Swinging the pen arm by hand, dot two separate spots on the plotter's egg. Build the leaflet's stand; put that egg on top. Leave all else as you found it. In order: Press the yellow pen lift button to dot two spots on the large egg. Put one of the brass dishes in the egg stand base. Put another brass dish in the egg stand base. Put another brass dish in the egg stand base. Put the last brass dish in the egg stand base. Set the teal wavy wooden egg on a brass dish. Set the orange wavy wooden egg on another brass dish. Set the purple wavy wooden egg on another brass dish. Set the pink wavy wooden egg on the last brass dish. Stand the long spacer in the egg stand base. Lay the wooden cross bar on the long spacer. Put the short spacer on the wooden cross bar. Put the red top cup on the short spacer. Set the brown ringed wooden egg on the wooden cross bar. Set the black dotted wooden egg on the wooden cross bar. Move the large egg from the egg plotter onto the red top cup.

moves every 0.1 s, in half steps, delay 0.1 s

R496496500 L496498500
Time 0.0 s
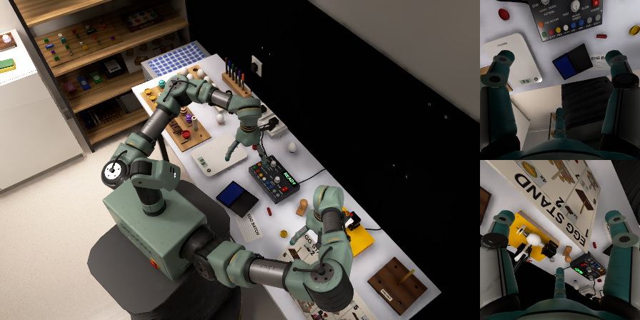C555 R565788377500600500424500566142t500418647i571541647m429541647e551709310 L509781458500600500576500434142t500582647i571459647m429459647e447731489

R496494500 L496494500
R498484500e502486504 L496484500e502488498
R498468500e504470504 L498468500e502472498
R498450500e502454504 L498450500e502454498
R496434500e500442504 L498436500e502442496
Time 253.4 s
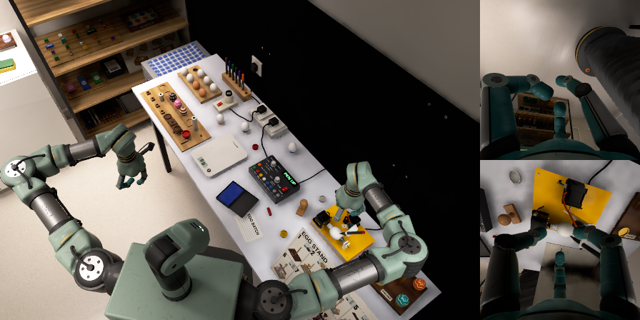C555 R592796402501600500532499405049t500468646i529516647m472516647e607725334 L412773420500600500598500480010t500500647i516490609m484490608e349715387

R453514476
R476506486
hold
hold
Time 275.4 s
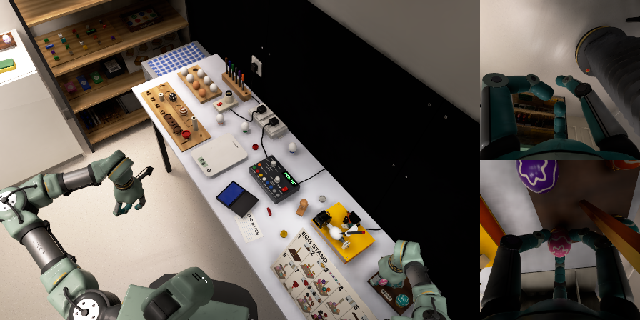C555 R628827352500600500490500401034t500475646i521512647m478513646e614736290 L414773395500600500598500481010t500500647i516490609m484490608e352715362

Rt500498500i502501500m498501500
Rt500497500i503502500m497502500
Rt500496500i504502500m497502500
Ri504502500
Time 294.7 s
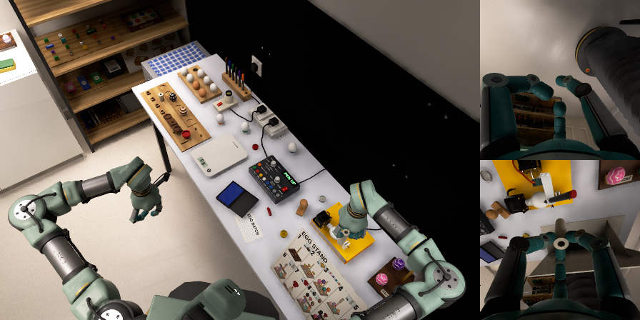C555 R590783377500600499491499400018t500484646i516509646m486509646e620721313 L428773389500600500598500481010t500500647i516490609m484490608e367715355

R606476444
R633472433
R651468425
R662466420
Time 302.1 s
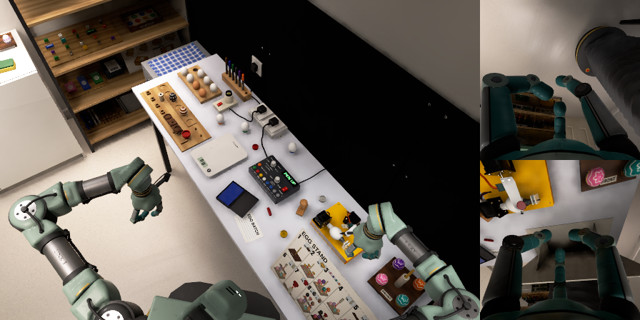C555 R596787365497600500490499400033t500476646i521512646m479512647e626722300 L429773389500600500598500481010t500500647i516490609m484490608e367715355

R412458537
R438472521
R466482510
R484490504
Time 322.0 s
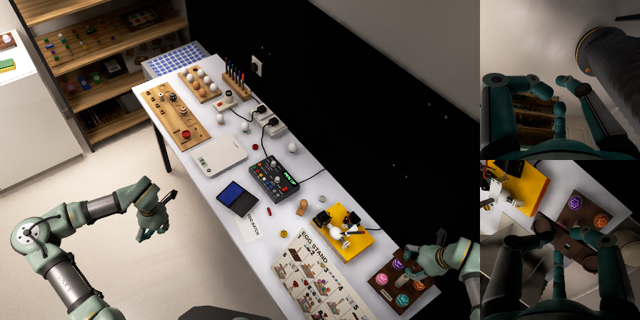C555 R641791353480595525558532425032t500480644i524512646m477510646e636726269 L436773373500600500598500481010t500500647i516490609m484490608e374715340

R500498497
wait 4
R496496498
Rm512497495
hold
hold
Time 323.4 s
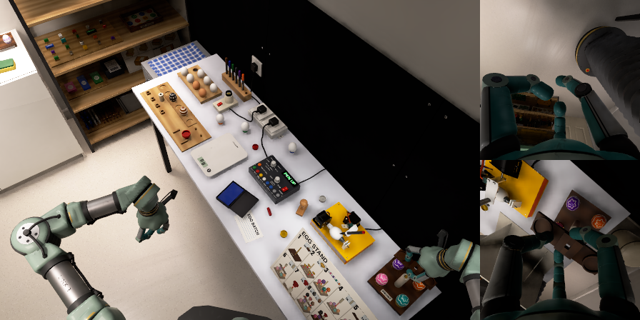C555 R642791353481595526558532425032t500480644i524512646m477510646e636726269 L436773373500600500598500481010t500500647i516490609m484490608e374715340

R499510499
R497510500
R497510500m513497496
R497510500
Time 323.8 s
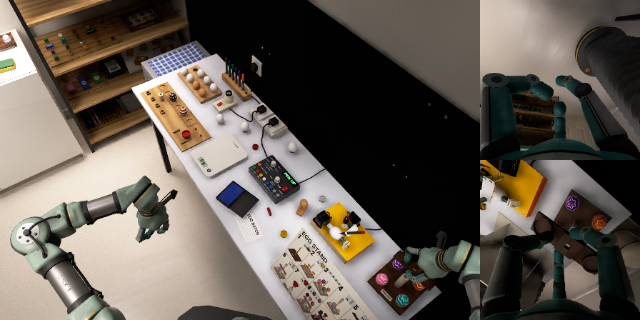C555 R642794353480595525558532425032t500480644i524512646m477510646e636727269 L436773373500600500598500481010t500500647i516490609m484490608e374715340

hold
R497502497i488497496
hold
hold
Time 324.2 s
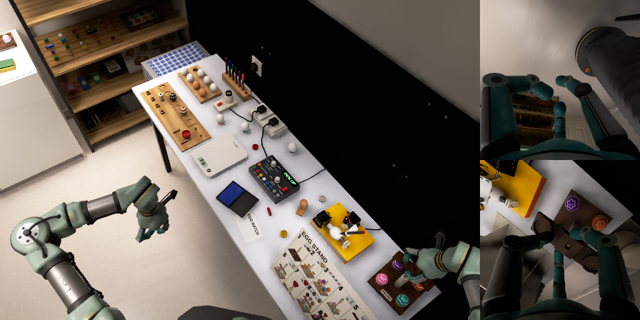C555 R641795353480595525558532425032t500480644i524512646m477511646e636728270 L436773373500600500598500481010t500500647i516490609m484490608e374715340

hold
R499518499
R499540499
R499564499501500501500
R499572499
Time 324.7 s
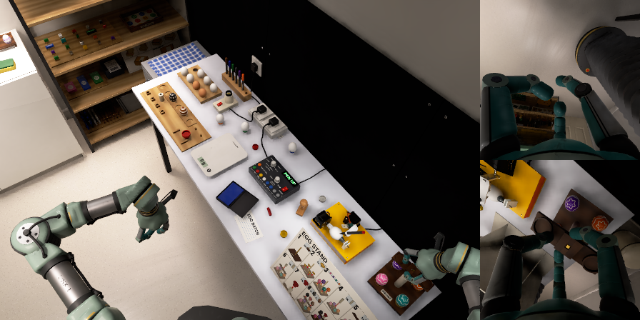C555 R641798353480595525558532425032t500480644i524512646m477511646e636728270 L436773373500600500598500481010t500500647i516490609m484490608e374715340

R497566497t500502499e496518520
R497550497
R497530497
hold
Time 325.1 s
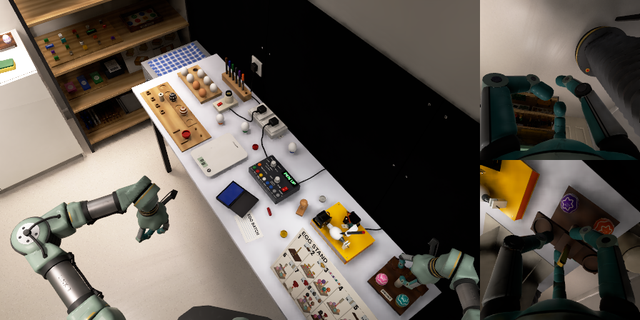C555 R642808353480594526558533425032t500480644i524512646m477511647e635731272 L436773373500600500598500481010t500500647i516490609m484490608e374715340

hold
R499498499
hold
hold
Ri491498497m510497496
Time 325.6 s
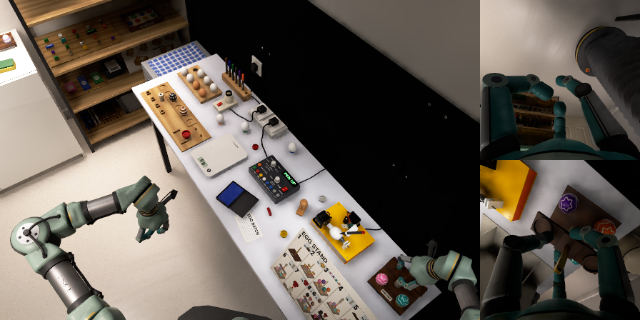C555 R642810353480594526558533426032t500480644i524512646m477510646e635732273 L436773373500600500598500481010t500500647i516490609m484490608e374715340

Rt500501500i497499499m503499499
Rt500499500i501500500m499500500
Rt500498500i502501500m498501500
Rt500496500i503502500m497502500
Rt500495500i503503500m497503500
Rt500488501i507506500m492506500
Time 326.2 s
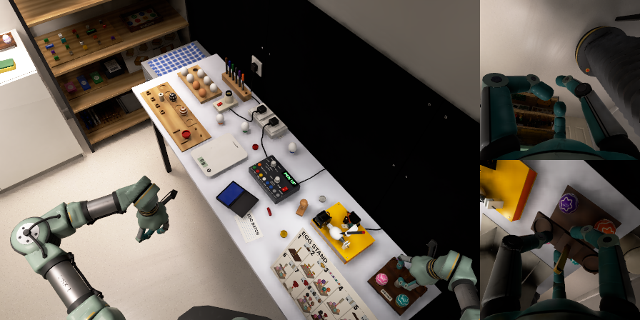C555 R642810353480594526558533426037t500478644i527512646m475511647e635732273 L436773373500600500598500481010t500500647i516490609m484490608e374715340

Rt500489502i504504500m494506500
Rt500491502i503503500
Rt500495501
hold
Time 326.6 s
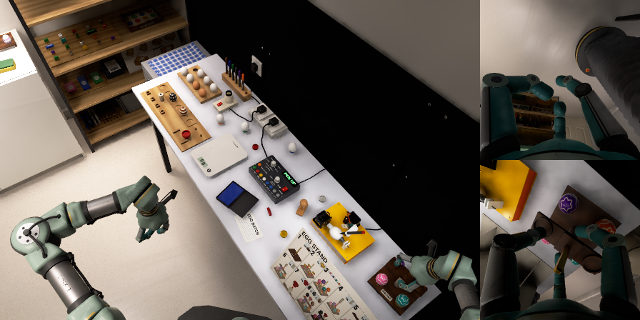C555 R642810353480594526558533426055t500466646i532517646m468517647e635732273 L436773373500600500598500481010t500500647i516490609m484490608e374715340

R497494497i500501500
R497492497
R499478499
R493462501
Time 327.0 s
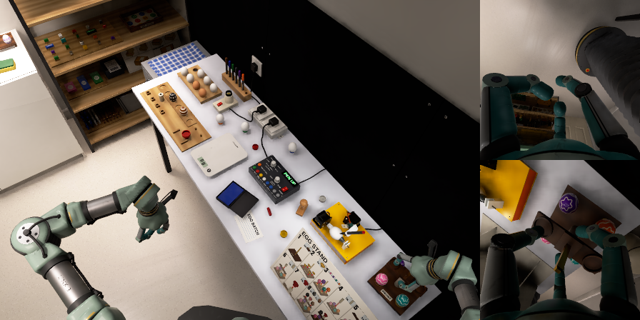C555 R642810352480594526558533426058t500463646i532518646m468518647e635732272 L436773373500600500598500481010t500500647i516490609m484490608e374715340

R469442507
R437428514
R400422524
R371422531
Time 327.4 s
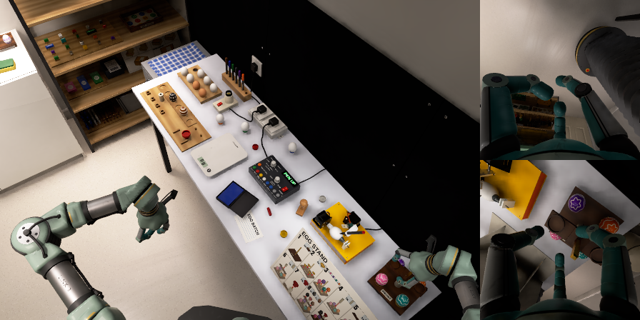C555 R637802354480594526558533426058t500463646i532518646m468518647e636730271 L436773373500600500598500481010t500500647i516490609m484490608e374715340

R354424536
R345426539
R344428540
R344428540e483472570
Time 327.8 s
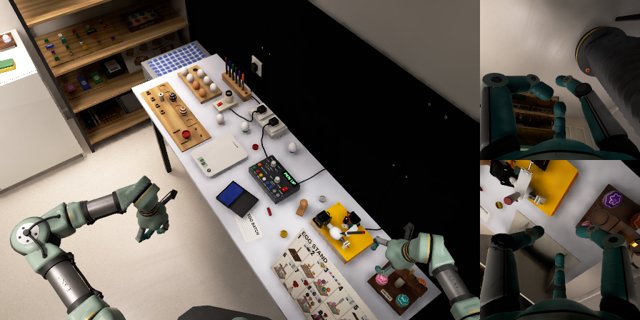C555 R615791360480594526558533426058t500463646i532518646m468518647e635726274 L436773373500600500598500481010t500500647i516490609m484490608e374715340

R354432536e480472576
R370440530e475468577
R396452522e479476563
R423464516
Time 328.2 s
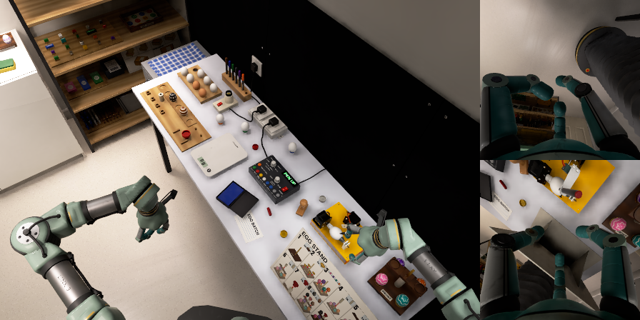C555 R593781365480595526558533426058t500463646i532518646m468518647e633722284 L436773373500600500598500481010t500500647i516490609m484490608e374715340

R454476509
R477486505
hold
R496496498
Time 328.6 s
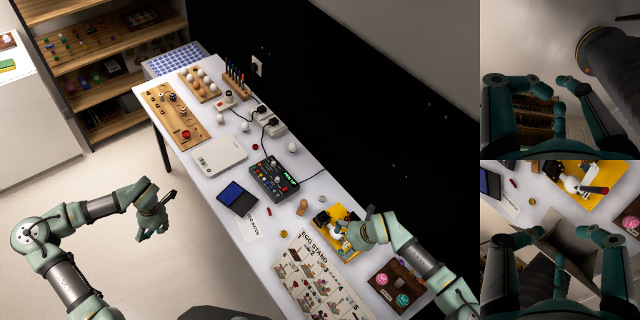C555 R586778367480595526558533425058t500463646i532518646m468518647e631720289 L436773373500600500598500481010t500500647i516490609m484490608e374715340

hold
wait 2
B502502500
B505505500
B509508500
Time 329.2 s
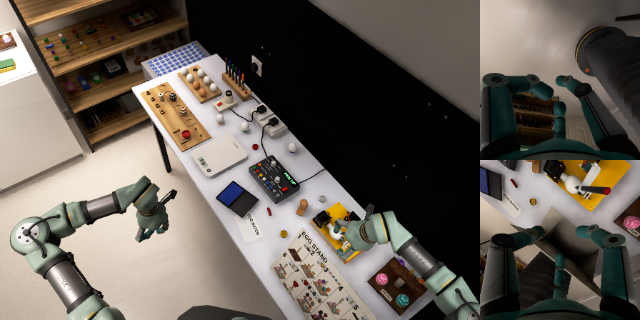C555 R585778368480594526558533426058t500463646i532518646m468518647e630720290 L436773374500600500598500481010t500500647i516490609m484490608e373715340

B513512500
B516516500
B520519500
B524522500
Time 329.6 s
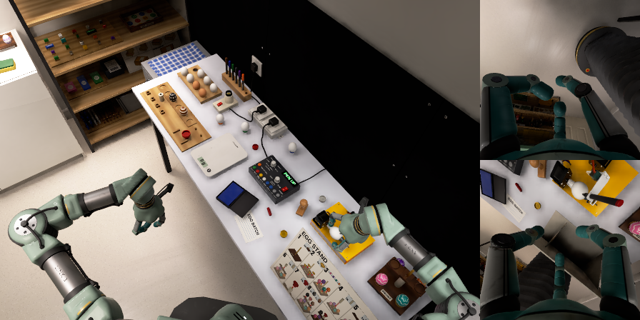C555 R581778374480594526558533426058t500463646i532518646m468518647e627720296 L432773381500600500598500481010t500500647i516490609m484490608e370715346

B527526500
B530529500
B533532500
B536535500
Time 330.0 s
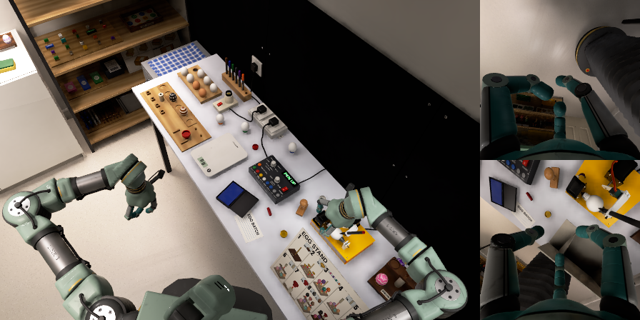C555 R572778388480594526558533426058t500463646i532518646m468518647e618720308 L423773394500600500598500481010t500500647i516490609m484490608e362715359

B539537500
B542539501
B545542501
B547545500
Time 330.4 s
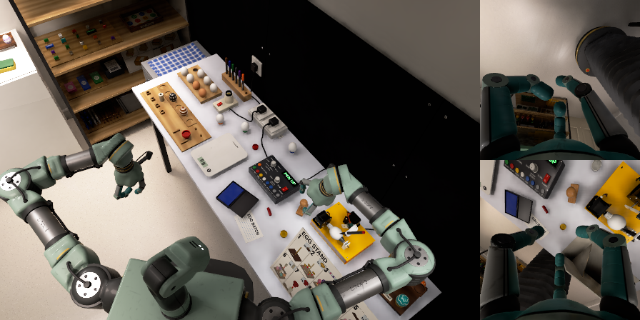C555 R560778407480594526558533426058t500463646i532518646m468518647e606720327 L410773413500600500598500481010t500500647i516490609m483490608e349715377

B549547500
B550548500
B552549500
B553551500
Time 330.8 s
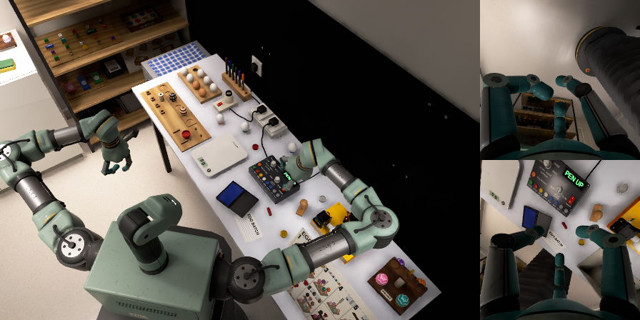C555 R544778431480594526558533426058t500463646i532518646m468518647e591720351 L394773437500600500598500481010t500500647i516490609m484490608e334715400

B555552500
B555553500
B556553500
B556553501
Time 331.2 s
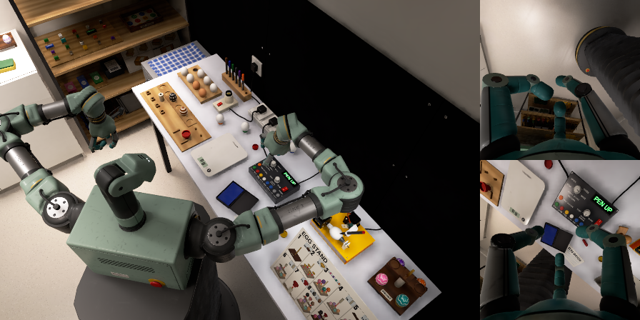C555 R527778458480594526558533426058t500463646i532518646m468518647e574720377 L377773464500600500598500481010t500500647i516490609m484490608e317715427

B557553501
B556554500
B556554500
B555553500
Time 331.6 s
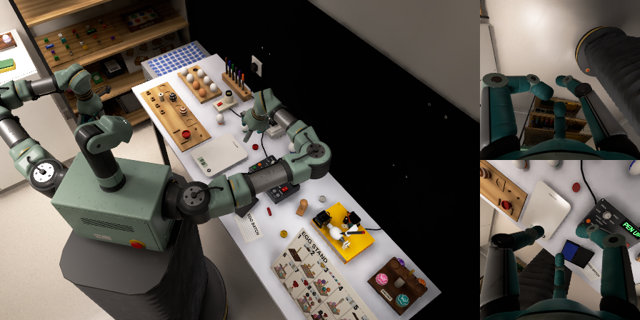C555 R509778486480594526558533426058t500463646i532518646m468518647e556720405 L359773491500600500598500481010t500500647i516490609m484490608e299715454

B554551500
B553550500
B552549500
B550548500
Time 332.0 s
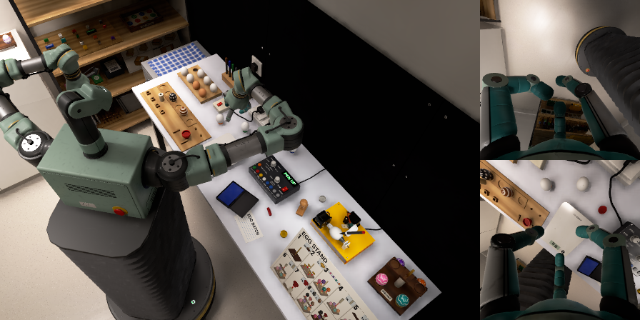C555 R491778512480594526558533426058t500463646i532518646m468518647e539720431 L342773517500600500598500481010t500500647i516490609m484490608e282715480

B548546500
B546544501
B543541501
B541539500
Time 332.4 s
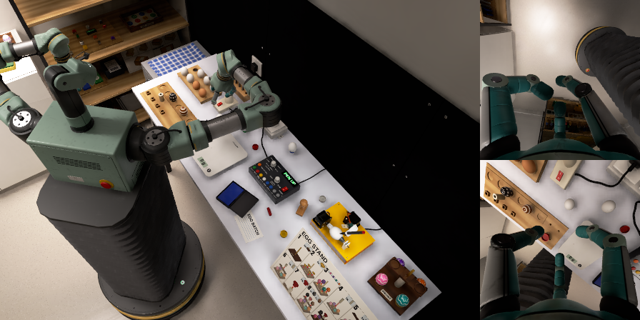C555 R476778535480595526558533426058t500463646i532518646m468518647e523720455 L326773541500600500598500481010t500500647i516490609m484490608e266715504

B538536500
B536534500
B532531500
B529528500
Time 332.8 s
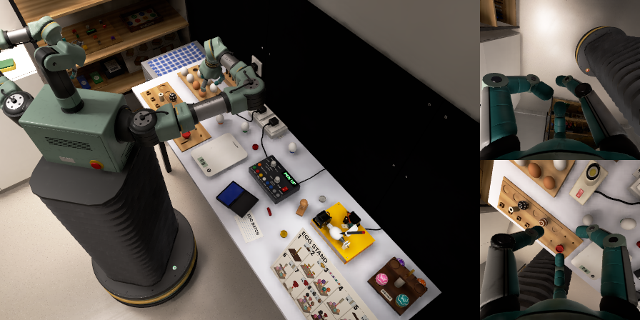C555 R464778553480594526558533426058t500463646i532518646m468518647e511720473 L314773559500600500598500481010t500500647i516490609m484490608e254715522

B526524500
B523521500
B519518500
B515515500
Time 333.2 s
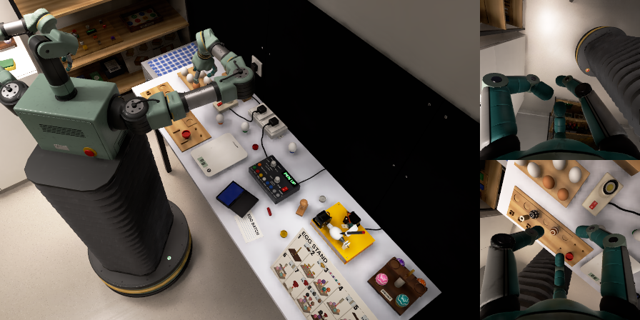C555 R456778565480595526559533426058t500463646i532518646m468518647e503720486 L306773571500600500598500481010t500500647i516490609m484490608e245715535

B511511500
B508507500
B504504500
hold
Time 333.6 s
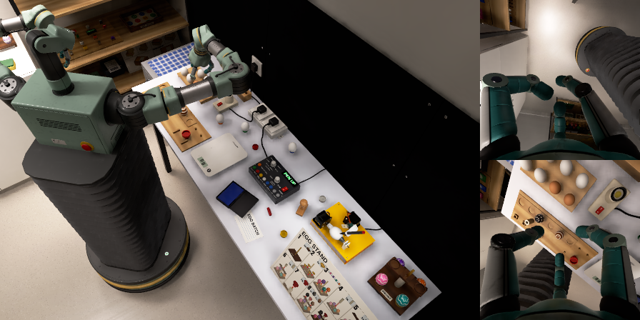C555 R453778570480595526559533426058t500463646i532518646m468518647e499720492 L303773576501600500598499481010t500500647i516490609m484490608e241715541

hold
hold
hold
hold
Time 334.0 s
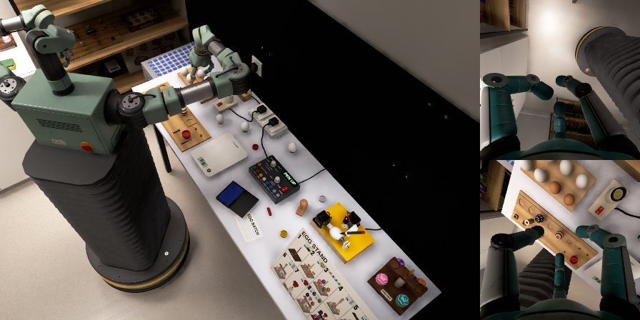C555 R453778570480594526558533426058t500463646i532518646m468518647e498720493 L303773576500600500598500481010t500500647i516490609m484490608e241715542

R484508504499496499500t500504500i496498500m505498500
R469520507497492494500t500511500i490494500m511494500
R441540513496484490500t500511500
R418560520494476487500t500502500i497498500m504498499
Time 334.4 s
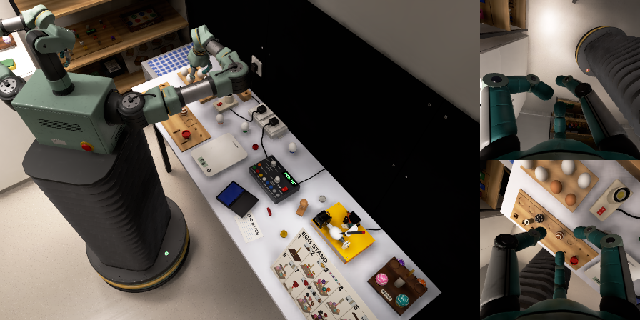C555 R451780571480595525561531427044t500470646i526515646m474515647e498720494 L303773576500600500598500481010t500500647i516490609m484490608e241715542

R394578526491468484500t500506498i492496497m508495497
R375590532488464481500t500501500i499500500m502499500
R365600533487460480500t500505499i495497499m505497499
R360602536487460480500t500505499i494496498m507496498
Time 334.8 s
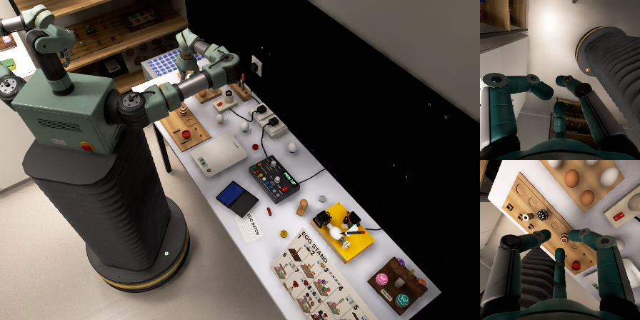C555 R435792575485597517574522436032t500475646i521512645m480511646e490723509 L303773576500600500598500481010t500500647i516490609m484490608e241715542

R358604534485460478500t500499500i501500500m500500501
R361602535484460479500t500502500i498499500m502499500
R371596531485462481500t500497502i504502503m495503502
R387586527487468485500t500499501i502501502
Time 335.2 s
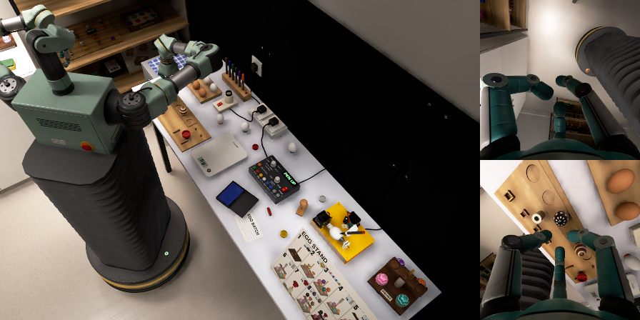C555 R414808581494600506588508453027t500477645i519511645m483510646e471729530 L303773576500600500598500481010t500500647i516490609m484490608e241715542

R417572519491476490500
R448558512i501501500
R474538504497492497500m499501500
hold
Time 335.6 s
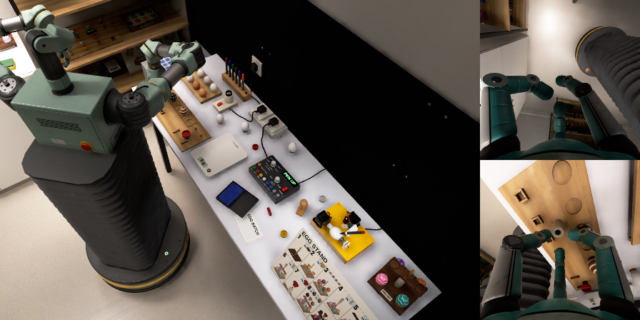C555 R401820584500600500593500464032t500476646i521512647m480512647e453735541 L303773576500600500598500481010t500500647i516490609m484490608e241715542

hold
hold
R500498497
hold
hold
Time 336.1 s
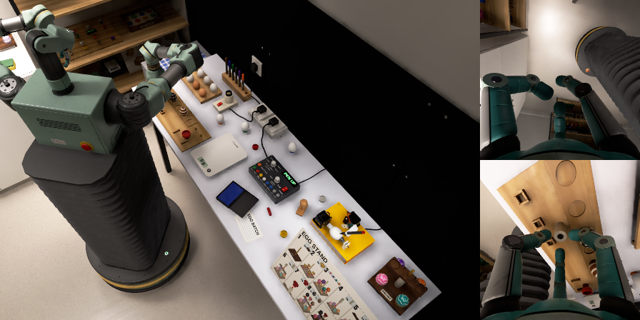C555 R400821584500600500594500465033t500476646i521512647m479512646e451737542 L303773576500600500598500481010t500500647i516490609m484490608e241715542

hold
hold
R506498497
hold
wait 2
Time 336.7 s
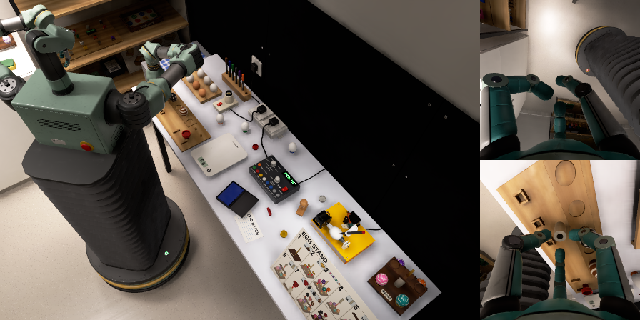C555 R401821584500600500594500465033t500476646i521512647m479512646e451737542 L303773576500600500598500481010t500500647i516490609m484490608e241715542

hold
R502512496
R502526496
R500540494501500499500
R500540497
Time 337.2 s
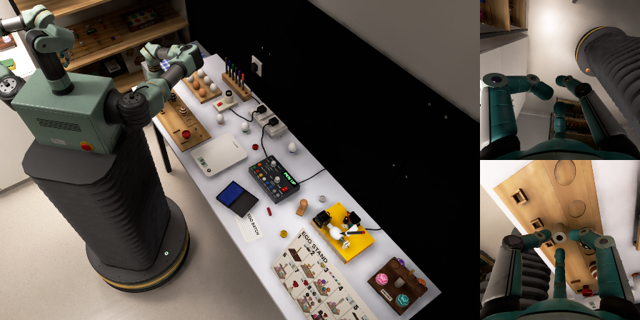C555 R401824584500600500594500465033t500476646i521512647m479512646e451738542 L303773576500600500598500481010t500500647i516490609m484490608e241715542

R500530497
R500516497
hold
hold
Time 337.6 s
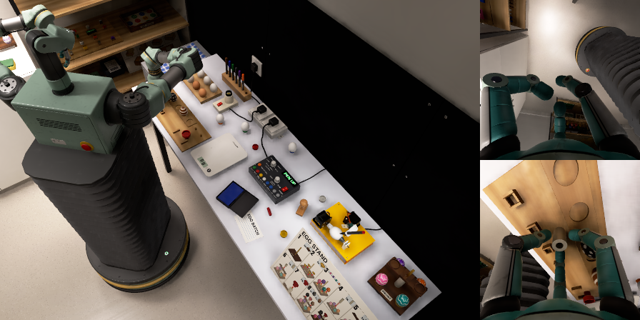C555 R401829584501600500594499465033t500476646i521512647m479512646e450741542 L303773576500600500598500481010t500500647i516490609m484490608e241715542

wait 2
Rt500504500i496497500m504498500
hold
Rt500504500i496497500m504498500
Rt500504500i495498500m504497500
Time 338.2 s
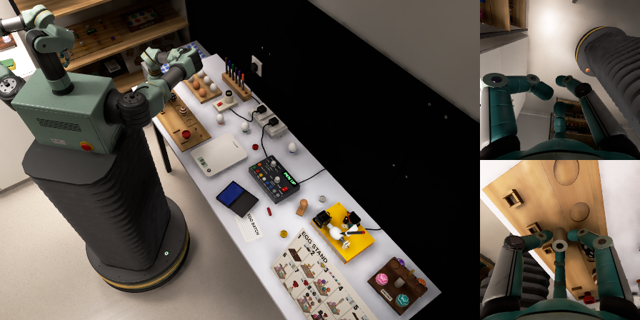C555 R401829584501600500594500465027t500479646i519511647m481511647e450742542 L303773576500600500598500481010t500500647i516490609m484490608e241715542

Rt500504500i495498500m504497500
Rt500504500i495498500m504497500
Rt500501499i497498498m503499498
Rt500504498i493496496m507496496
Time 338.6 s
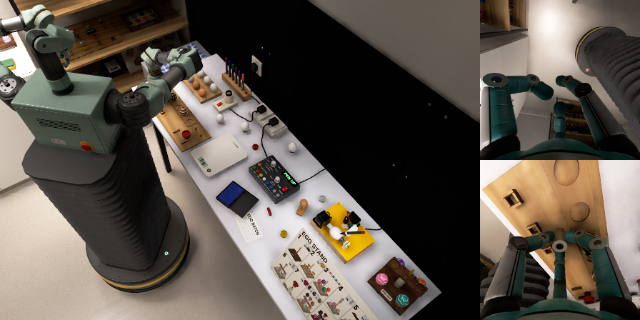C555 R401829584501600500594500465020t500482647i515509647m484509647e450742542 L303773576500600500598500481010t500500647i516490609m484490608e241715542

Rt500508496i490494494m511494494
Ri489494494
hold
Ri490495495
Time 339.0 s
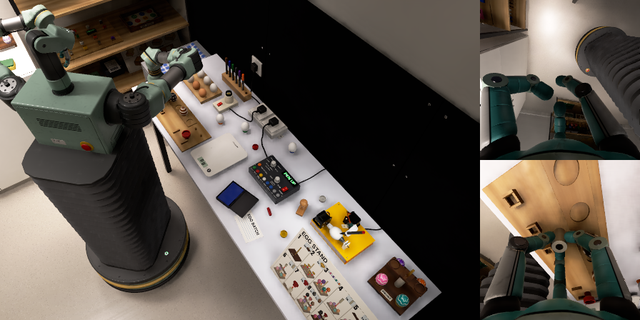C555 R401829584501600500594500465018t500483646i514508646m485509646e450742542 L303773576500600500598500481010t500500647i516490609m484490608e241715542

R503492497
R503486497
R501474499
R500458497
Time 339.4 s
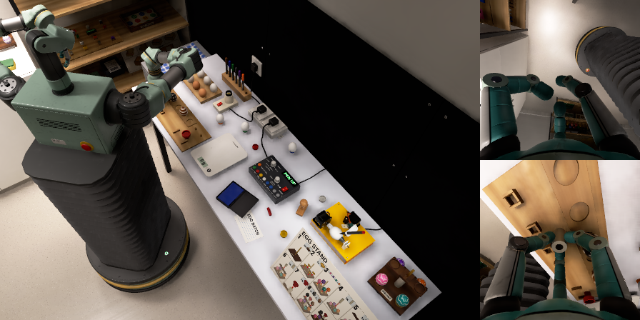C555 R401828584501600500594500465018t500483646i514508646m485509646e450741542 L303773576500600500598500481010t500500647i516490609m484490608e241715542

R515442487
R541430465
R579430444
R614432432
